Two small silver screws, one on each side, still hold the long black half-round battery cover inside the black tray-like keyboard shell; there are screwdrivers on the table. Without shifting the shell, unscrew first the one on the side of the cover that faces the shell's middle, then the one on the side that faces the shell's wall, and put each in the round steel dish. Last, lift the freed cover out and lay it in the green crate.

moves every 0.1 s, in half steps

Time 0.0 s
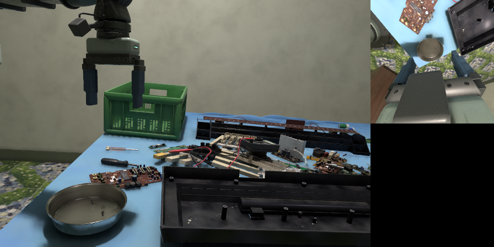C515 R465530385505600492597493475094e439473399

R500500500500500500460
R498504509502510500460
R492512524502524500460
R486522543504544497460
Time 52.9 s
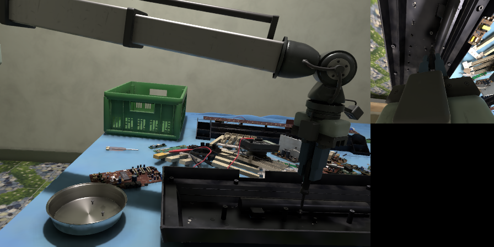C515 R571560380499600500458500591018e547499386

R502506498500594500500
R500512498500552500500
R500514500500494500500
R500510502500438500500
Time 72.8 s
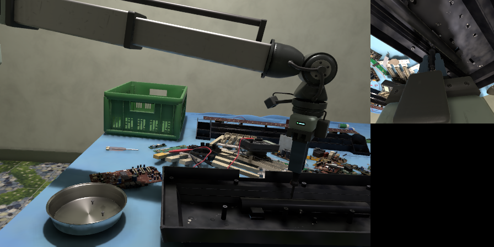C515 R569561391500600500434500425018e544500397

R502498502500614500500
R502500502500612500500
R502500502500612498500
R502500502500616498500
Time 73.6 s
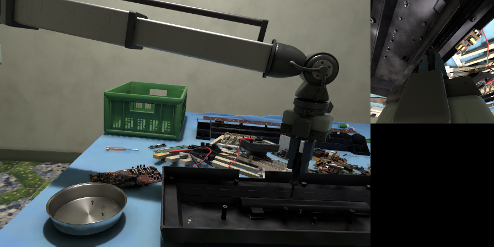C515 R570561392500600500428500570018e545500397

R502500498500614500500
R502502498500614500500
R502506498500602500500
R502510498500562500500
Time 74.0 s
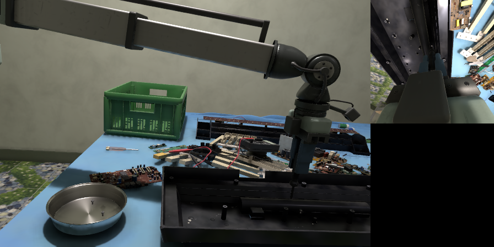C515 R570561391500600500495500600018e546501396

R500514500500510500500
R498510502500450500500
R498510502500406500500
R498510502500386500500
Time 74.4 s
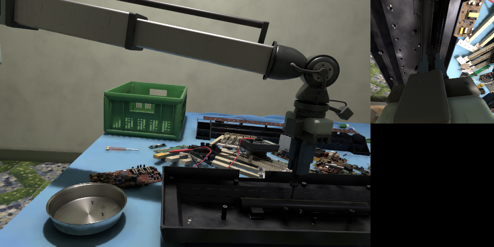C515 R570562391500600500456500590018e546501397

R498510502500384500500
R496510503500386500500
R496510501500386500500
R496510501500382500500
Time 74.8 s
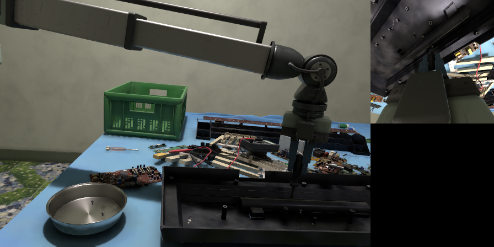C515 R569562392501600499404501529018e545501397

R498510500500384502500
R498510500500384502500
R498510498500384502500
R498510498500382500500
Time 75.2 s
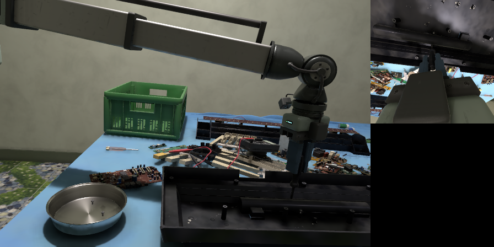C515 R569562392500600500413500451018e545501397

R498510498500384500500
R498510498500384500500
R499510496500384500500
R499510496500382500500
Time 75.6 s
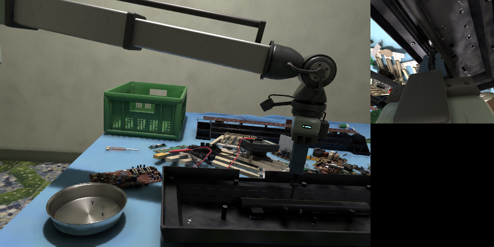C515 R569562391501600501476501403018e544501396

R500510498498384500500
R500510498498384500500
R502510498498382500500
R502510498500382500500
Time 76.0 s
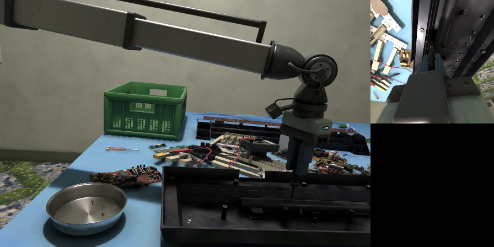C515 R569562391500600500555500416018e544501396

R502510498498384500500
R502510500498384500500
R504510499500382500500
R504510499500384500500
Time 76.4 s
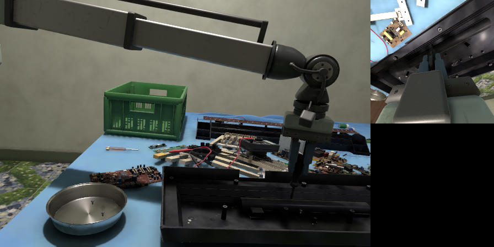C515 R569562390500600501598500482018e545501395

R502510500500384500500
R502510502498384498500
R502508502500382500500
R502510502500382500500
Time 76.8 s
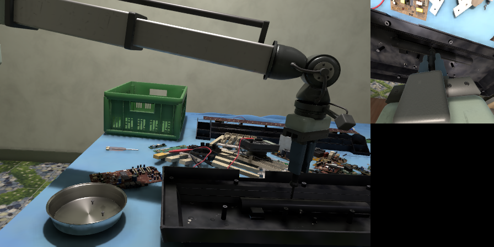C515 R570562390499600500581500559018e546501396

R502510502500384500500
R500510502500412498500
R500510502500454500500
hold
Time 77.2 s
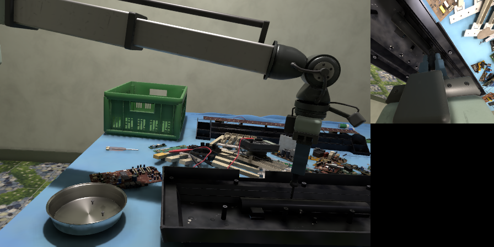C515 R570562391500600500543500590018e546501396

hold
R500508500
R500500500
R500492500500506500500
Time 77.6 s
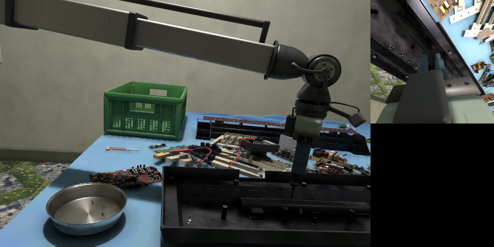C515 R570561391499600500543500590018e546501396

R500492500500544500500
R498494500500586500500
R498498498500608500500
R498498498500614500500
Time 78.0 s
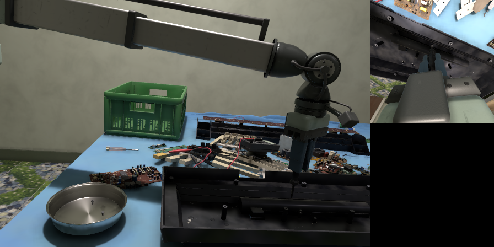C515 R570560390500600501586500550018e545500396

R498500498500614500500
R498500498500614500500
R498500498500612500500
R498500500500616500500
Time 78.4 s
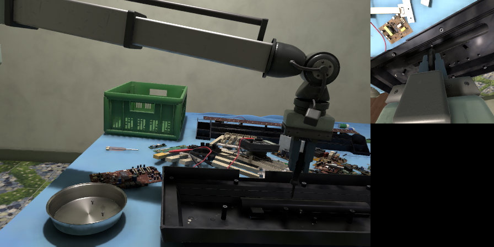C515 R569560390500600500596500472018e545500395

R498500502500614500500
R498498502500616502500
R498498502500612502500
R498500502500612500500
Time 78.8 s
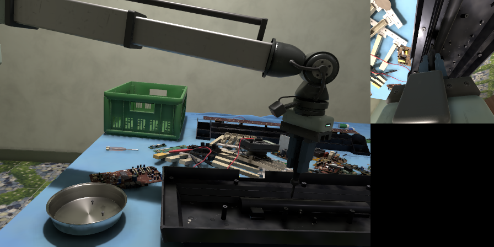C515 R569560391500600500545500411018e545500396

R498500502500612500500
R498500502500614500500
R500500502500616500500
R500500502500612500500
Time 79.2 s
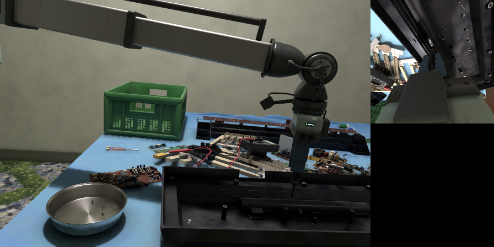C515 R569560391500600500466500406018e544500396

R500500502500614500500
R500498502500616500500
R502500502500614500500
R502500502500614500500
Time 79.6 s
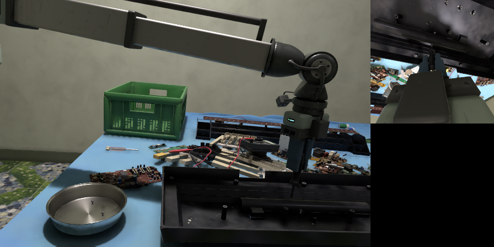C515 R569560392500600500408500461018e544500397

R502500502500614500500
R502498502500614500500
R504500499500616500500
R502500500500616500500
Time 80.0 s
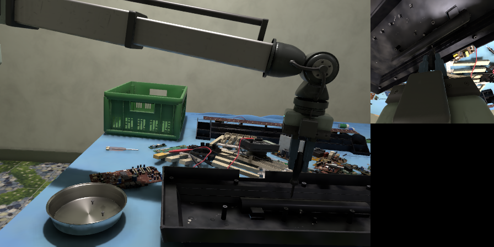C515 R569560392500600500408500539018e545500397

R502500498500616500500
R502498498500614500500
R502500498500614500500
R502502498500612500500
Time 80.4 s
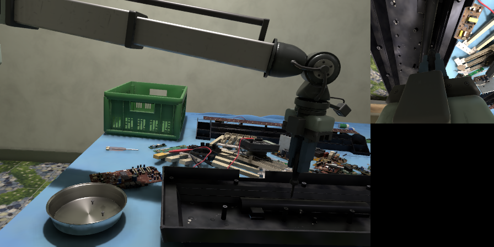C515 R570560391500600500465500594018e546500396

R502508498498594500500
R502512500498554500500
R500514502500496500500
R498510502500438500500
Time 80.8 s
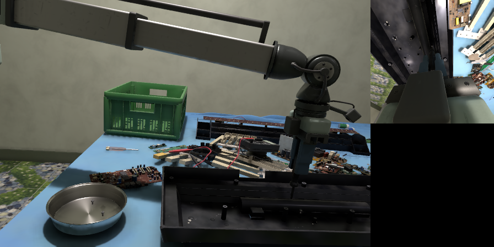C515 R570562391500600500494500600018e546501397

R498510502500402500500
R498510502500388500500
R498510502502382500500
R496510501500382500500
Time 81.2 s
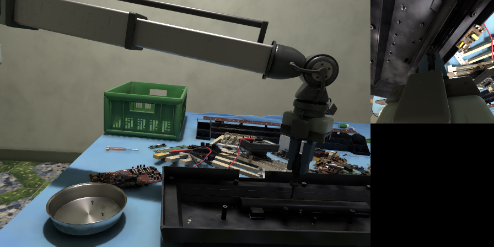C515 R570562392500600500421500562018e545501397

R496508501500384500500
R496508501500384502500
R498508500500384502500
R498508498500382502500
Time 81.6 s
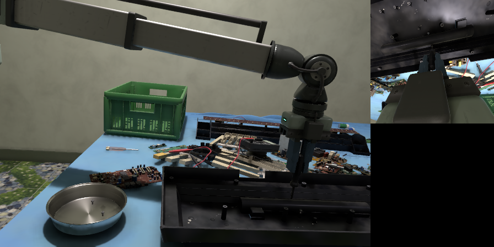C515 R569562392500600499401500485018e545501397

R496508499500382500500
R498508498500384500500
R498508498500384500500
R497508496500382502500
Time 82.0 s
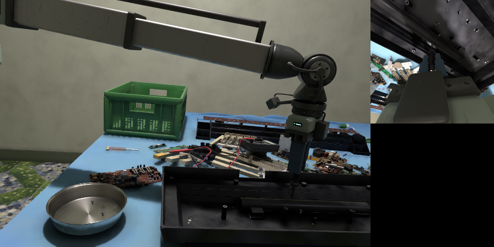C515 R569562391501600500443500418018e544501397

R499508496500382500500
R499508496498384500500
R500508498498382500500
R502508498498382500500
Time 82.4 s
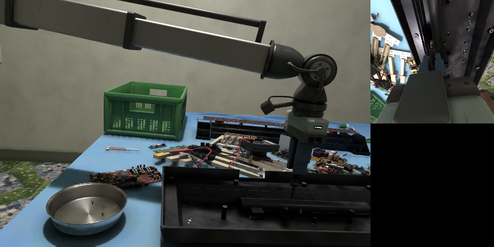C515 R569561391501600500520500402018e544501396

R502508498500382500500
R502508498500382500500
R502508498500382500500
R502508500498384500500
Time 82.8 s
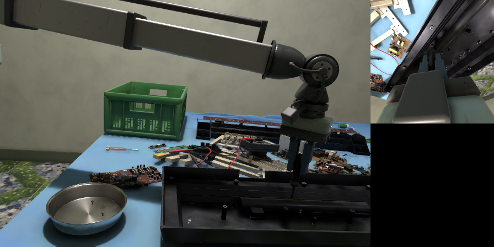C515 R569561390500600501580500440018e545501395

R502508500498384500500
R502508500500384500500
R502508500500382500500
R502508502500384500500
